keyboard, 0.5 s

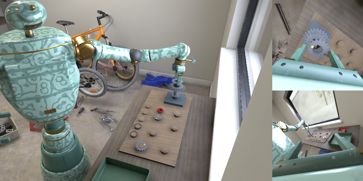R -483 568 604, 93 7 36, 34 19 -92, 110. L 269 738 1222, -3 100 0, 0 0 -100, 75. Base. Camera 919, 0 56 83, 100 0 0

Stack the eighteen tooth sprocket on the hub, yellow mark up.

L> f14 w3 e1 x11
